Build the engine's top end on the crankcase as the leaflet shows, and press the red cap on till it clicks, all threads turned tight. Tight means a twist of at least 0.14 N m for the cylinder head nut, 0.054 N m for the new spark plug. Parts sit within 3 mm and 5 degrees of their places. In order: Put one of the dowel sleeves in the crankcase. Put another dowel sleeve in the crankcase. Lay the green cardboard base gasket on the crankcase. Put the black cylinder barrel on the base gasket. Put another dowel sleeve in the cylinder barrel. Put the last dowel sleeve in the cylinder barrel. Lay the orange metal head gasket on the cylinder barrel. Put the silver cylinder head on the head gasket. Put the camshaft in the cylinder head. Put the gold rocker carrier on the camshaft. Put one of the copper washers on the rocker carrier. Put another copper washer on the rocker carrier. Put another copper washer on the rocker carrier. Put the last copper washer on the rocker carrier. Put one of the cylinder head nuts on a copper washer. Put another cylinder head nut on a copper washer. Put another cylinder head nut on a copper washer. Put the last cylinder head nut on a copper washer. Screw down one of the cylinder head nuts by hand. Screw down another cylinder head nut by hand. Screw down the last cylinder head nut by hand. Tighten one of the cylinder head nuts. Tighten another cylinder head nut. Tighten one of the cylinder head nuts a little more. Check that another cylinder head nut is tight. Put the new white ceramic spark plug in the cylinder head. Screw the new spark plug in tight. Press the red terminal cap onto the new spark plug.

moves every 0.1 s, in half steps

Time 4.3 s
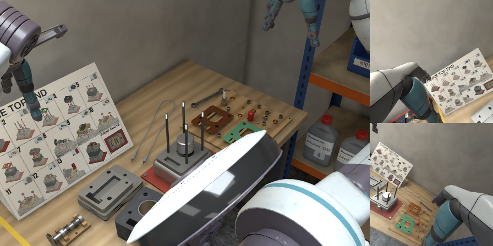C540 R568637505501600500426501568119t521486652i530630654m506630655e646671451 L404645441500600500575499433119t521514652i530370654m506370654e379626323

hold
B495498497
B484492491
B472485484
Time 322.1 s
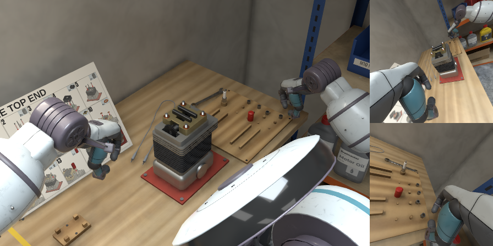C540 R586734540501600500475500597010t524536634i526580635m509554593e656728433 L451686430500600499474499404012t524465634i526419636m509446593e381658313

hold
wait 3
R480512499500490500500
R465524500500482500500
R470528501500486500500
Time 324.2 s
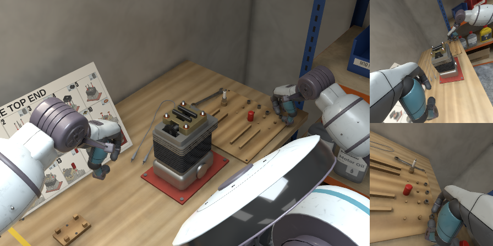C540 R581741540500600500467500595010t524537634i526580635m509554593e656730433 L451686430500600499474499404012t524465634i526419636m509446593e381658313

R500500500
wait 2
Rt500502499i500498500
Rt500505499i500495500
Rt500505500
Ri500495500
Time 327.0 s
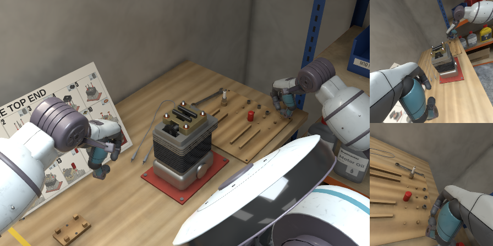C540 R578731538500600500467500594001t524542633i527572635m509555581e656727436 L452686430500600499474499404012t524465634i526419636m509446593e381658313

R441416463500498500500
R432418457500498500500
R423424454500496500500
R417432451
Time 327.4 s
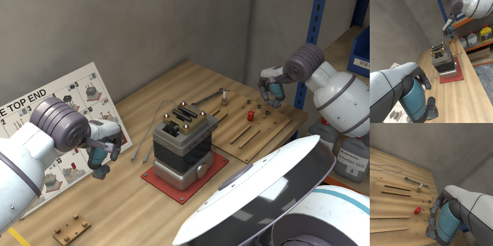C540 R564715529501600501465500594001t524542633i527572635m509555581e655717444 L451686430500600499474499404012t524465634i526419636m509446593e381658313

R412440448498498500500
R410446444498498500500
R408446444
R408448444498496502500
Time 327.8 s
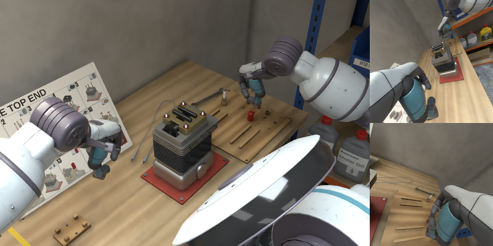C540 R546703518501600500464500593001t524542633i527572635m509555581e653699453 L451686430500600499474499404012t524465634i526419636m509446593e381658313

R414452447
R423456452
R423454452500498502500
R417452449500496502500e473328509
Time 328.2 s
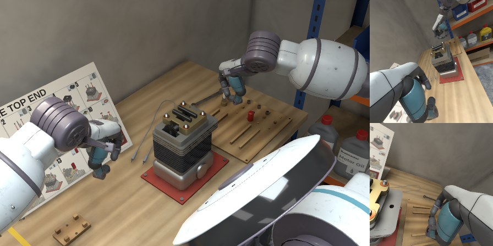C540 R530694507502600501463500593001t524542633i527571635m509555581e651665458 L452686430500600499474499404012t524465634i526419636m509446593e381658313

R410450446e453336508
R405450443498496502500
R405448443
R405448443498496502500
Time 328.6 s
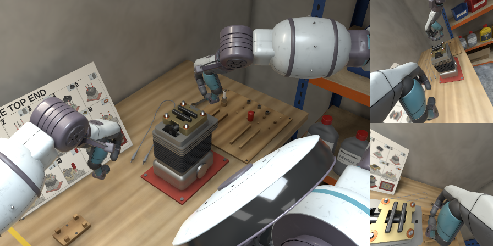C540 R512684495502600501462500592001t524542633i527571635m509555581e639632459 L451686430500600499474499404012t524465634i526419636m509446593e381658313

R403456441
R401470439499496504500
R403488441
R412508446498496502500e414442506
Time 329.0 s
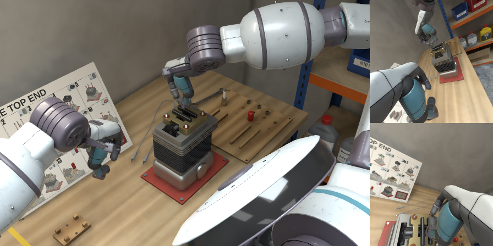C540 R493679483501600500460500592001t524542633i527571635m509555581e620610458 L451686429500600499474499404012t524465634i526419636m509446593e381658313

R432520459e431466509
R466524479
R491518497
R502508502
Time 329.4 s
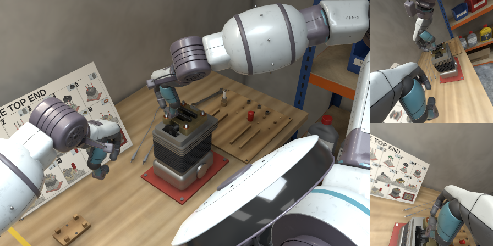C540 R486683479501600500459500591001t524542633i527571635m509555581e611606459 L451686430500600499474499404012t524465634i526419636m509446593e381658313

hold
hold
R498500500
hold
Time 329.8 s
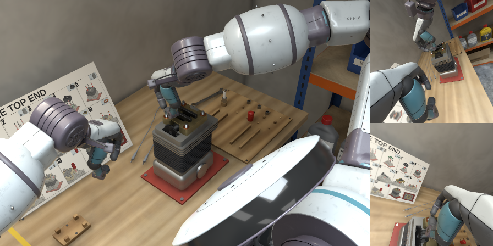C540 R486683479501600500459500591001t524542633i527571635m509555581e611606459 L451686429500600499474499404012t524465634i526419636m509446593e381658313

hold
hold
hold
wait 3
R500504502
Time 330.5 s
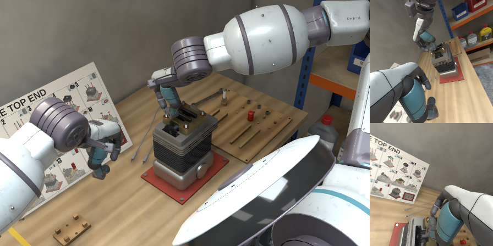C540 R486683479500600500459500591001t524542633i527571635m509555581e611606459 L451686430500600499474499404012t524465634i526419636m509446593e381658313

R500508502502500500500
R500508502
R500506500
R500506500
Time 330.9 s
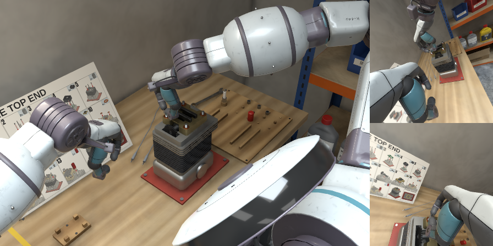C540 R486684480501600501459500591001t524542633i527571635m509555581e611606459 L451686430500600499474499404012t524465634i526419636m509446593e381658313

R500508500
R500506500
R500506500
R500506500
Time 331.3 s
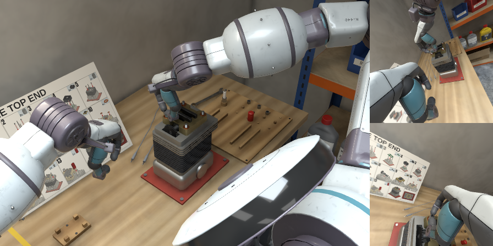C540 R486686480501600501459500591001t524542633i527571635m509555581e610607460 L451686430500600499474499404012t524465634i526419636m509446593e381658313

R500506500
R500504500
hold
hold
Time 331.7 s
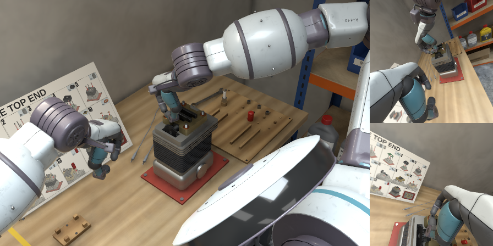C540 R486687480500600501459500591002t524541633i527571635m509555581e610607460 L452686430500600499474499404012t524465634i526419636m509446593e381658313

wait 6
Rt500501499i500498499
Rt501500500i500499500
Rt500499500i500501500
hold
Rt500499500i500502500
R500500500t500499500
Rt500495500i499505500m500500501
Rt500494500i499507500m500499506
Rt500496500m500500507
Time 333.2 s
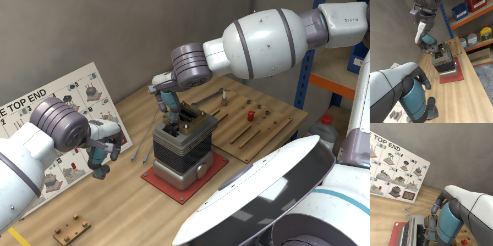C540 R486687480501600501459500591009t524537633i526577635m509555583e610607460 L451686430500600499474499404012t524465634i526419636m509446593e381658313

Rt500499500m500500508
Rm500500506
Ri500501500
Rm500500502
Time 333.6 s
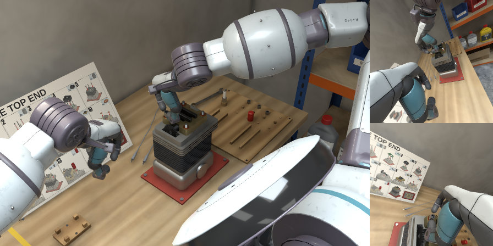C540 R486687480501600501459500591012t524536633i526581635m509554592e610607460 L451686430500600499474499404012t524465634i526419636m509446593e381658313

hold
Rm500500501
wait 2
R500484500t500501500i500499500
R505468503
R523458516500494500500
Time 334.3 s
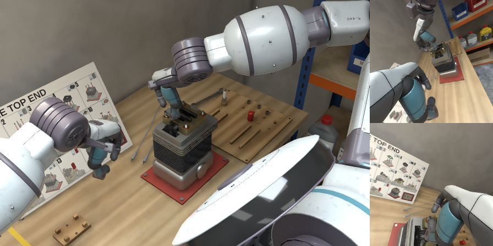C540 R487682480501600501459500591011t524536633i526580635m509554593e611606459 L451686430500600499474499404012t524465634i526419636m509446593e381658313

R546462535500488500500
R570476555500482500500
R584498565500480500500
R586522567500482500500
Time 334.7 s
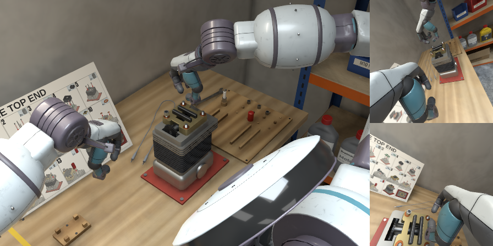C540 R501679491500600501447500585010t524536633i526580635m509554593e628619459 L452686430500600499474499404012t524465634i526419636m509446593e381658313

R584536565500486498500
R579544562500488498500
R579546562500488498500
R581548562500488500500
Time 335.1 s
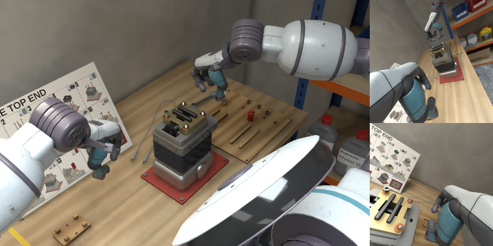C540 R517688504501600500439500579010t524536633i526580635m509554593e644644459 L451686429500600499474499404012t524465634i526419636m509446593e381658313

R581550562500488500500
R579550560500486498500
R579550562502486498500
R579548562502488498500e515634483
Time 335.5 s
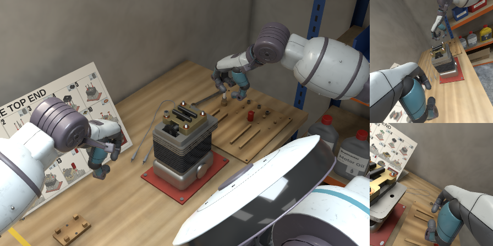C540 R533698517500600500431500573010t524536633i526580635m509554593e652675457 L451686430500600499474499404012t524465634i526419636m509446593e381658313

R581548562500488498500e513616478
R581546562500488498500e510588476
R581548560502488498500
R579548560502488498500
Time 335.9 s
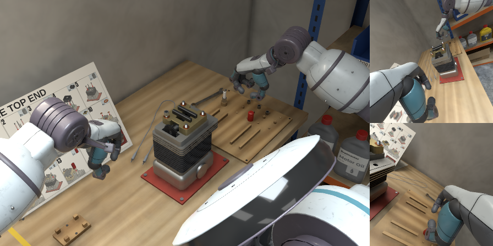C540 R550708529500600500425500566010t524536633i526580635m509554593e654696452 L452686430500600499474499404012t524465634i526419636m509446593e381658313

R579550560502488498500
R574556557500486498500
R570564553500486498500
R565572550502486498500
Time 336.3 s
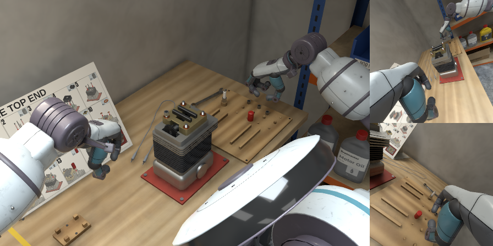C540 R563719540501600500419501559010t524536633i526580635m509554593e654707449 L452686430500600499474499404012t524465634i526419636m509446593e381658313

R560576547502486498500
R549564537500488500500
R535546527500492500500
R518524513
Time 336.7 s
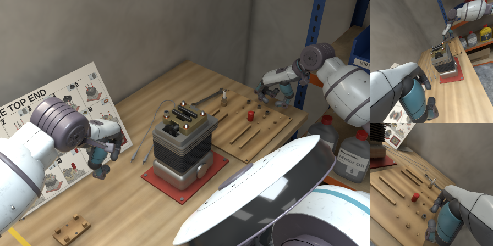C540 R574733548500600500414501552010t524536633i526580635m509554593e654712447 L452686430500600499474499404012t524465634i526419636m509446593e381658313

R505508505502498498500
R500500500
hold
hold
hold
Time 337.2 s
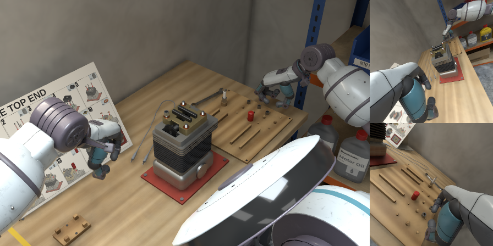C540 R574733548501600500414501551010t524536633i526580635m509554593e654712447 L452686430500600499474499404012t524465634i526419636m509446593e381658313

hold
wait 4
R489510494
R480520489
R478526487
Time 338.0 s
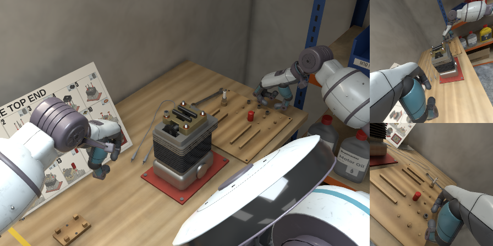C540 R572735547501600500414501551010t524536633i526580635m509554593e654713447 L452686430500600499474499404012t524465634i526419636m509446593e381658313

R484522490500500502500
R493522495
R498520498
hold
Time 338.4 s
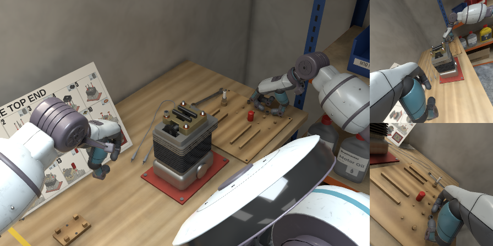C540 R570740546501600500414500551010t524536633i526580635m509554593e654715445 L452686430500600499474499404012t524465634i526419636m509446593e381658313

hold
hold
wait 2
R500504500
R500508500
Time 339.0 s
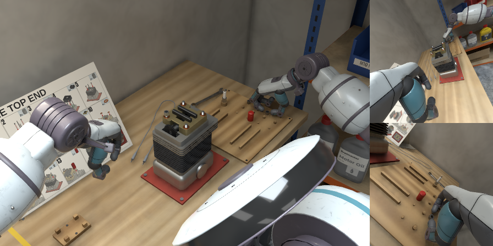C540 R570740546501600500414500551010t524536633i526580635m509554593e654715445 L451686430500600499474499404012t524465634i526419636m509446593e381658313

R500510500
R500508500
R500500500
hold
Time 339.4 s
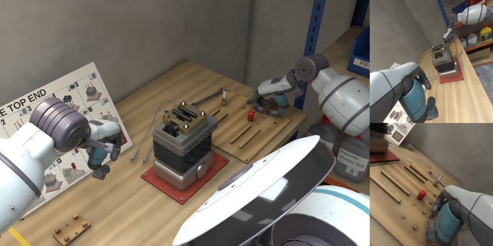C540 R570741546500600501414500551010t524536633i526580635m509554593e654716445 L451686429500600499474499404012t524465634i526419636m509446593e381658313

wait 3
Ri500501500
Ri500499500
R502500500t500504500i500495500
hold
Rt500504500i500495500
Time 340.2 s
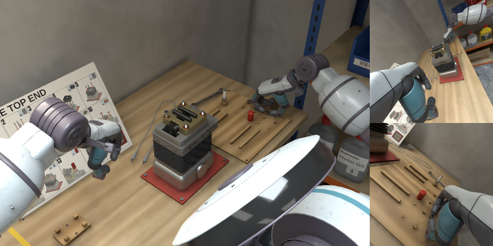C540 R570741546501600500414500551006t524539633i526576635m509554593e654716445 L451686430500600499474499404012t524465634i526419636m509446593e381658313

Rt500503500i500495500
Ri500495500
Rt500498500i500499500
R500502500t500500499i500499499m500500499
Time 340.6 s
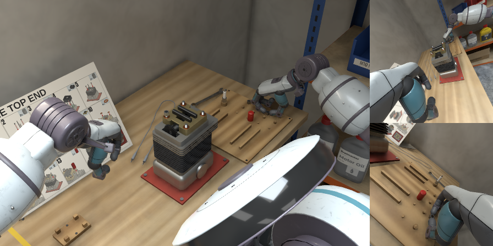C540 R570741546501600500414500551003t524540634i527573636m509554593e654716445 L451686429500600499474499404012t524465634i526419636m509446593e381658313

Rt501502498i501498498m500499496
hold
Rt501504499i501497499m500500496
R500502500m500500496
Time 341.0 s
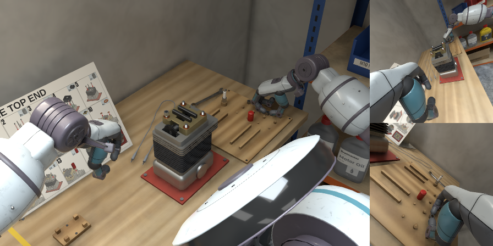C540 R570741546501600500414500551002t524541632i527572635m509554589e654716445 L451686430500600499474499404012t524465634i526419636m509446593e381658313

Rm500500496
Rt500503499i500497499m500500496
R500504500m500500496
hold
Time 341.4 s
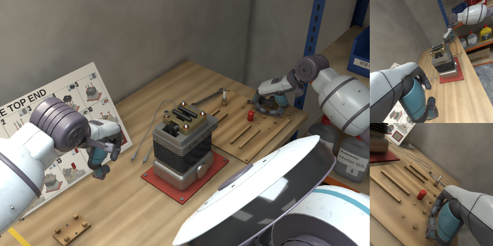C540 R570741546500600500414500551001t524541633i527572635m509554583e654716445 L451686429500600499474499404012t524465634i526419636m509446593e381658313

Rm500501498
hold
hold
R500498502
R500492502
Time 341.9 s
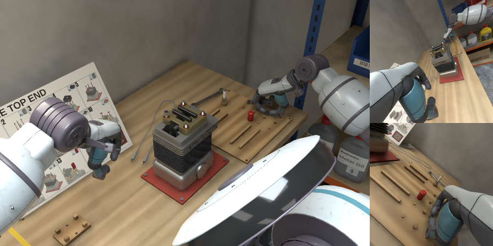C540 R570741546501600500414500551002t524541633i527572635m509555581e654716445 L451686429500600499474499404012t524465634i526419636m509446593e381658313

R500478500
R497462496
R485442484500498500500
R471428470500494500500
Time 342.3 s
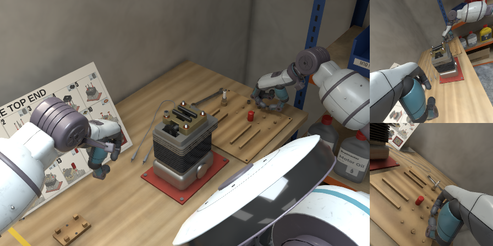C540 R568732544501600500414500550002t524541633i527572635m509555581e654713446 L452686430500600499474499404012t524465634i526419636m509446593e381658313

R458420456500490500500
R449418448498488500500
R443422440498488500500
R439430435498488500500
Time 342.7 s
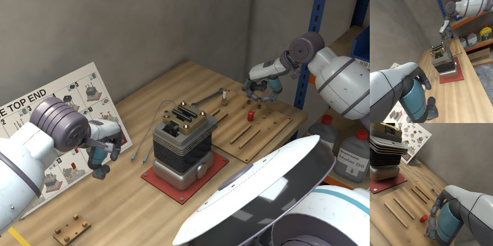C540 R558716533501600501410500543002t524541633i527572635m509555581e654706450 L451686430500600499474499404012t524465634i526419636m509446593e381658313

R436438430498490500500
R431444426498490500500
R431448426498490500500
R429448427498488500500
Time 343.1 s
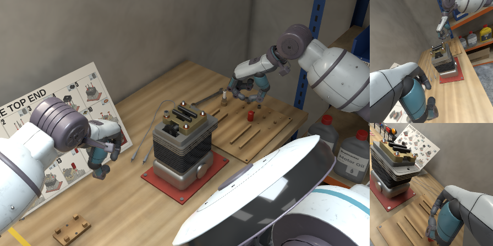C540 R544704517502600500407501537002t524541633i527572635m509555581e653698453 L451686430500600499474499404012t524465634i526419636m509446593e381658313

R429448427498488502500
R429446425500490502500
R431448424498490502500
R429446425498490502500
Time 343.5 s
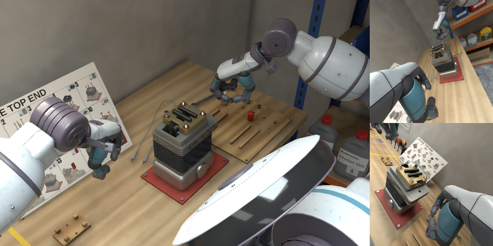C540 R532695504502600501405501531002t524541633i527572635m509555581e653681457 L452686430500600499474499404012t524465634i526419636m509446593e381658313

R429446427498488502500
R429446427498488502500
R429448425498490502500e476374502
R427452425498490502500e468382501
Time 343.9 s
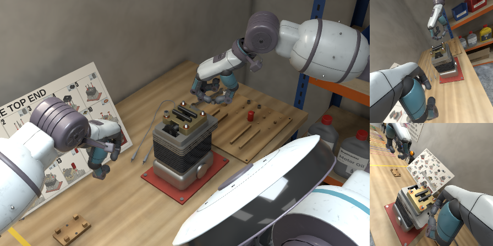C540 R516683486502600500403502523002t524541633i527572635m509555581e650654458 L452686430500600499474499404012t524465634i526419636m509446593e381658313

R424464423498486502500e460394503
R424478421498486502500
R431500426498486502500
R441516439498486502500
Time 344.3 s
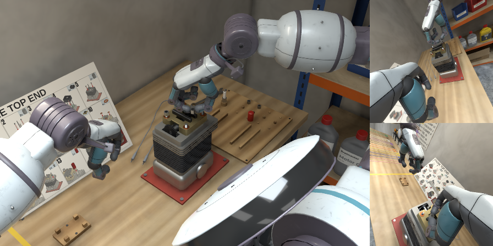C540 R502680471502600501401502513002t524541633i527572635m509555581e640633458 L451686429500600499474499404012t524465634i526419636m509446593e381658313

R466524465
R486520488
R498512500
hold
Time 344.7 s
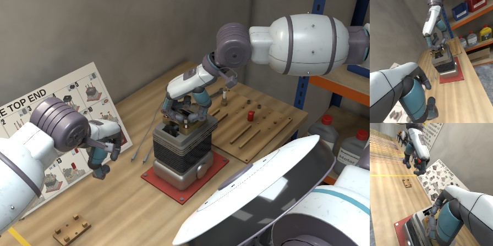C540 R499683468501600500401501511002t524541633i527572635m509555581e637630459 L452686430500600499474499404012t524465634i526419636m509446593e381658313

hold
hold
hold
hold
hold
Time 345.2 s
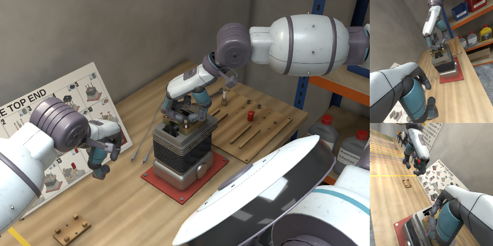C540 R499683468501600500401501511002t524541633i527572635m509555581e637630459 L451686430500600499474499404012t524465634i526419636m509446593e381658313

hold
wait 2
R500504502
R502508502500498500500
R502510502
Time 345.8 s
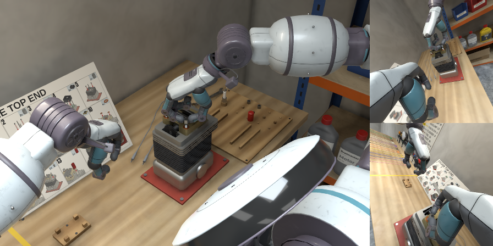C540 R499684468501600500400501510002t524541633i527572635m509555581e637631459 L451686430500600499474499404012t524465634i526419636m509446593e381658313

R500510500
R500508500
R500506500
R500506500
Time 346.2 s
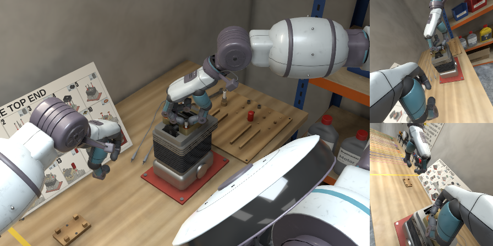C540 R499686468501600500400501510002t524541633i527572635m509555581e638631459 L451686430500600499474499404012t524465634i526419636m509446593e381658313

R500506500
R500506500
R500508500
hold
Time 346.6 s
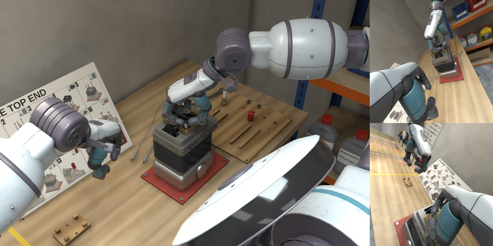C540 R499687468501600500400501510002t524542633i527572635m509555581e637632459 L451686430500600499474499404012t524465634i526419636m509446593e381658313

R500498500
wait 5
Rt500502500
Rt500501500i500499500
Rt500499500i500501500
hold
Rt500499500i500501500
Rt500498500i500501500
Rt500496500i499504500
